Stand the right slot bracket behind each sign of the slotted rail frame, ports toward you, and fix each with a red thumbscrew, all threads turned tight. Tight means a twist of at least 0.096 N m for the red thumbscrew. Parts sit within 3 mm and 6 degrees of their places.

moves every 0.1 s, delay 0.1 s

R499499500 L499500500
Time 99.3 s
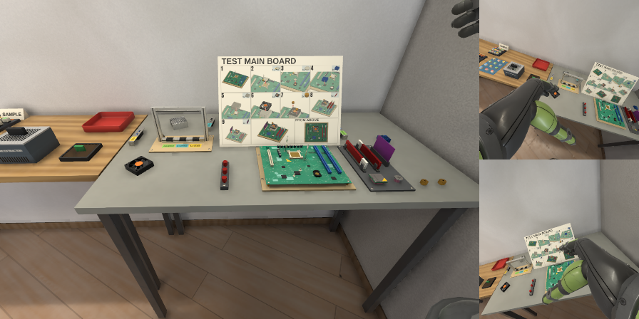C535 R569502319425556536538492592096t515488623i521606624m504606625r487607622l472604602e624548272 L424501304571565528545489412096t515512623i521394624m504394625r487393622l472396602e376530232 E475536

R499498500 L499498500
R499494500e500495500 L499494500e500495500
R499489500e500490501 L499489500e500489500
R499484500e500485502 L499485500e499484499
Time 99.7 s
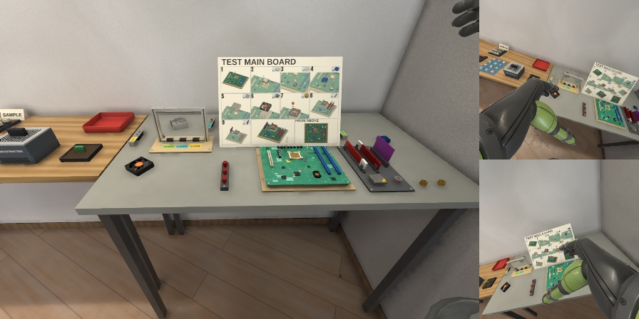C535 R569502319425556536538492592096t515488623i521606624m504606625r487607622l472604602e624547272 L424500304571565528545489412096t515512623i521394624m504394625r487393622l472396602e376529233 E475536

R498479501e500480501 L499481501e499481499
R498475501e500475498 L499476501e501477501
R499472500e501471491 L499472500e503475503
R499474499e501474493 L499475500e502477502
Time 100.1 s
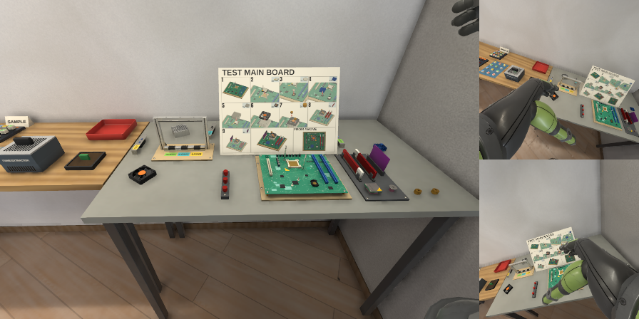C535 R568501319425556536538492592096t515488623i521606624m504606625r487607622l472604602e625548271 L424500304571565528545489412096t515512623i521394624m504394625r487393622l472396602e377530233 E475536

R499477500e500478498 L499478499e500479500
R499479500e500480501 L498480500e500480499
R499480500e500481501 L498481500e500481500
R499481500e500482501 L499481500e500481500
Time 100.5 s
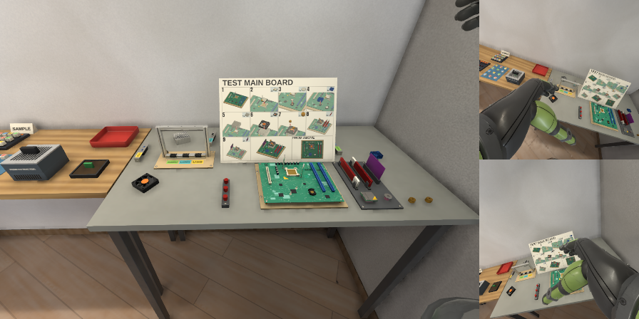C535 R569500319425556536538492592096t515488623i521606624m504606625r487607622l472604602e625545269 L424498304571565528545489412096t515512623i521394624m504394625r487393622l472396602e377528233 E475536

R499481500e500482501 L500481500e500481500
R499481500e500482501 L499481500e500481500
R499480500e500481501 L499481500e499481500
R499479500e500480501 L499480500e499480500
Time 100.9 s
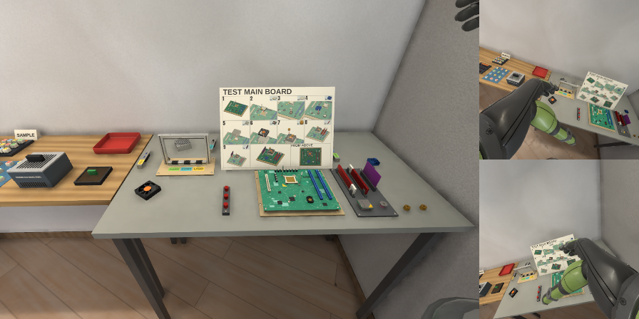C535 R569500319425556536538492592096t515488623i521606624m504606625r487607622l472604602e625546269 L424499304571565528545489412096t515512623i521394624m504394625r487393622l472396602e377529233 E475536

R499478500e500479502 L499478500e500478499
R499478500e500478500 L499478500e500478500
R499476500e500477499 L499477500e500478500
R499477499e500478500 L499478500e500478500
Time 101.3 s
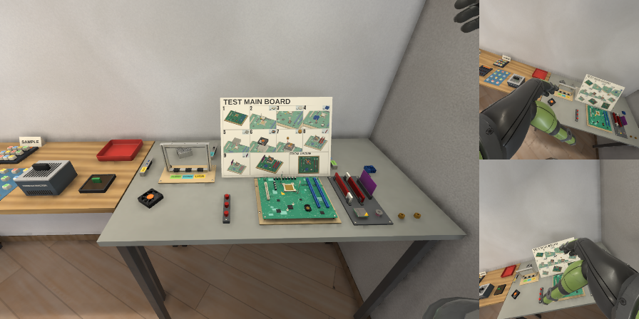C535 R569500319425556536538492592096t515488623i521606624m504606625r487607622l472604602e625547270 L424499304571565528545489412096t515512623i521394624m504394625r487393622l472396602e377530233 E475536

R499478500e500479501 L499478499e500479500
R499478500e500479501 L499479499e500479500
R499478500e500479500 L499479500e500479500
R499478499e500479500 L499479500e500479500
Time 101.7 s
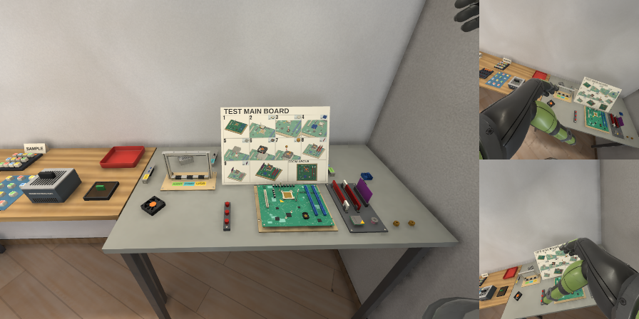C535 R569500319425556536538492592096t515488623i521606624m504606625r487607622l472604602e625547269 L424499304571565528545489412096t515512623i521394624m504394625r487393622l472396602e377530233 E475536

R499480499e500481502 L499479499e499480499
R499483499e499485508 L499483499e498482498
R499488499e499490510 L499488499e498487497
R499493500e499494505 L499494499
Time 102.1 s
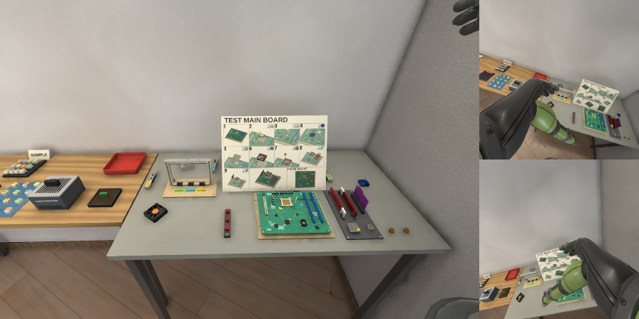C535 R569501319425556536538492592096t515488623i521606624m504606625r487607622l472604602e625548271 L424500304571565528545489412096t515512623i521394624m504394625r487393622l472396602e377530233 E475536

hold
hold
L500498499
L500498499
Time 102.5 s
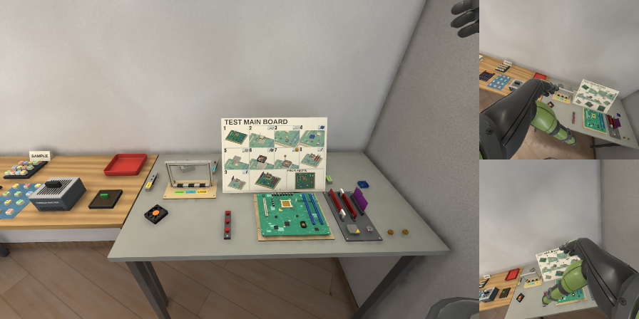C536 R568502320425556536538492592096t515488623i521606624m504606625r487607622l472604602e624548272 L424501304571565528545489412096t515512623i521394624m504394625r487393622l472396602e376530232 E475536

hold
hold
R499499500499500501500
R497499501498501503500
R496500503497502505500
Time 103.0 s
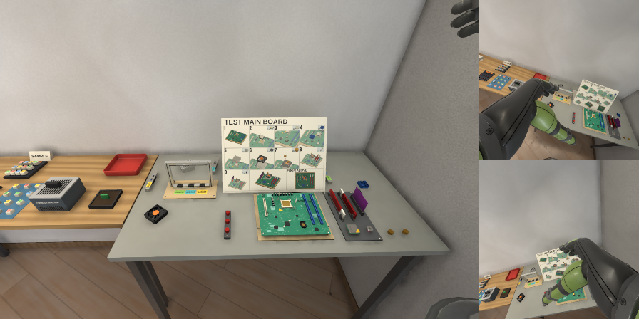C535 R568502320424555535538493592096t515488623i521606624m504606625r487607622l472604602e624547272 L424500304571565528545489412096t515512623i521394624m504394625r487393622l472396602e377529232 E475536

R495501505495502507500
R493501508493503510500
R492502510491504512500
R491503511490505513500e498500507
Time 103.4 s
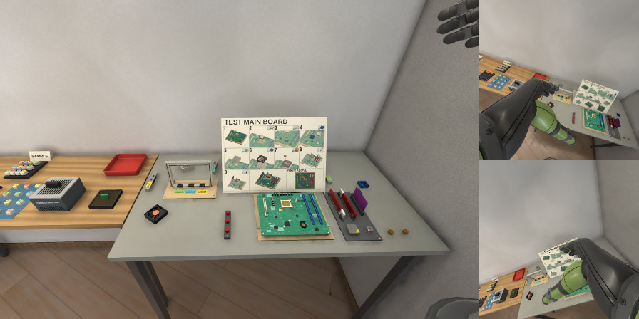C535 R565502323418547534542509590096t515488623i521606624m504606625r487607622l472604602e624547273 L424500304571565528545489412096t515512623i521394624m504394625r487393622l472396602e377530232 E475536

R491503513488505515500e498500508
R490504515487506517500e498501508
R489506516485508518500e497500509
R488508517483509519500
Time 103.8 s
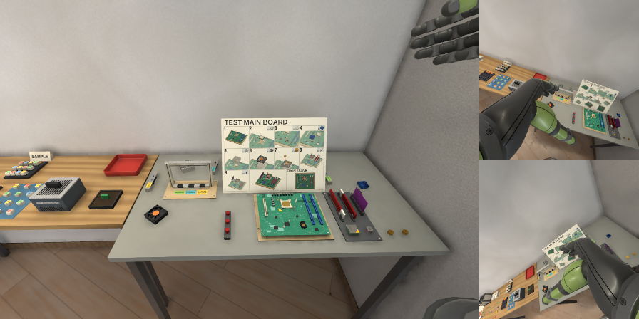C536 R561505330412532534545537582096t515488623i521606624m504606625r487607622l472604602e623548277 L424501304571565528545489412096t515512623i521394624m504394625r487393622l472396602e376530232 E475536

R488509518482510520500
R488511519480511521500e497503510
R488514519479512522500e496505513
R488516521478513523500e496505512
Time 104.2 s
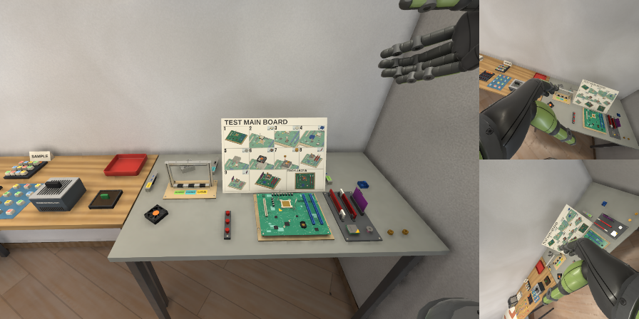C535 R557508338410517540540567563096t515488623i521606624m504606625r487607622l472604602e622548280 L424501304571565528545489412096t515512623i521394624m504394625r487393622l472396602e376530232 E475536

R489518521476514523500e496504510
R489521520474515522500e496504510
R489524518473517522500e496505510
R488526517473518522500e496506510
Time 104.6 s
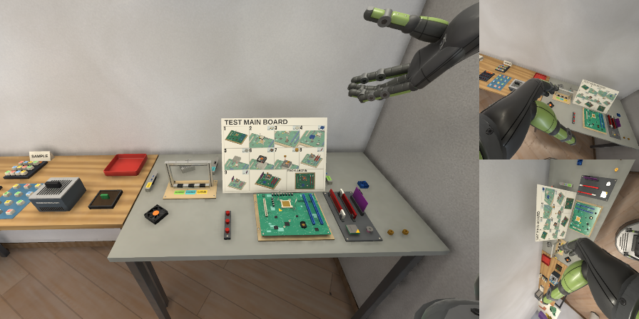C536 R552517348417504555522594526096t515488623i521606624m504606625r487607622l472604602e621550284 L424501304571565528545489412096t515512623i521394624m504394625r487393622l472396602e377530232 E475536

R488528516472519521500e496506510
R489530514471519520500e496506510
R490532512470520519500e496507509
R490534510470520518500e496508509
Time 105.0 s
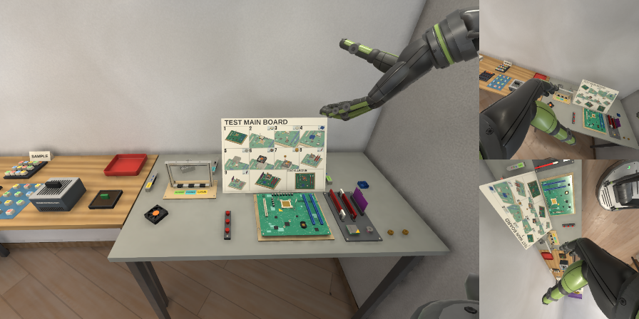C536 R548532357436510576487597477096t515488623i521606624m504606625r487607622l472604602e619554290 L424501304571565528545489412096t515512623i521394624m504394625r487393622l472396602e377530232 E475536

R489533507470520517500e496509509
R490534504470521516500e496508508
R490533502471521514500e496509507
R490533500471520513500e495510506
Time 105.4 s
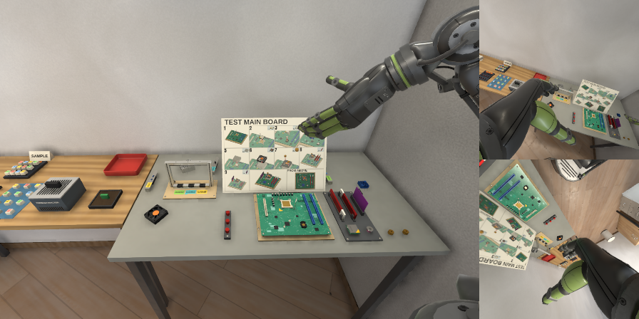C536 R544548360456532584454572448096t515488623i521606624m504606625r487607622l472604602e617557293 L424500304571565528545488412096t515512623i521394624m504394625r487393622l472396602e377529232 E475536

R490531498472519512500e496509506
R490530496473519510500e496509506
R490527494475518509500e496509505
R490526493476517508500e497508504
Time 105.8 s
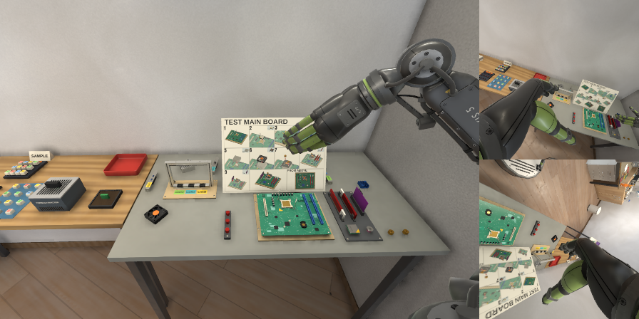C536 R541561359469556577432544441096t515488623i521606624m504606625r487607622l472604602e616560295 L424500304571565528545489412096t515512623i521394624m504394625r487393622l472396602e377529232 E475536

R491523493477516507500e497508504
R492520492479514506500e497508504
R493518492482513505500e497507503
R494516493484512504500
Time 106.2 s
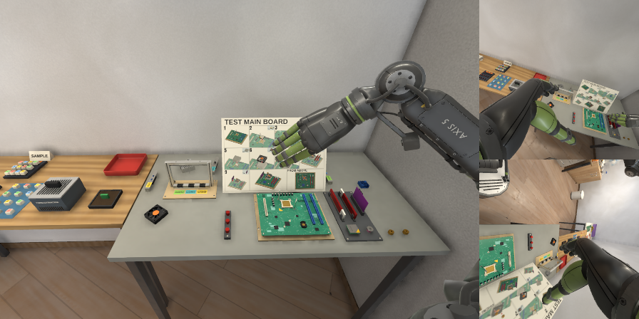C536 R537573355479578559415515450096t515488623i521606624m504606625r487607622l472604602e615564297 L424500304571565528545488412096t515512623i521394624m504394625r487393622l472396602e377529232 E475536

R494513494486510503500
R495511494488508503500
R496508495491507502500
R497505495493505501500
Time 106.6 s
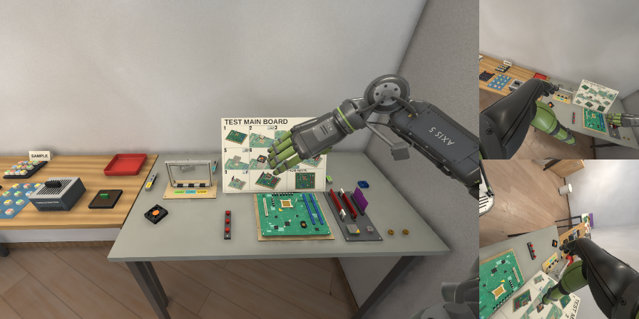C536 R535578353482587547408503460096t515488623i521606624m504606625r487607622l472604602e614565297 L424500304571565528545489412096t515512623i521394624m504394625r487393622l472396602e377529232 E475536

R498502496495503501500
R499501498
hold
hold
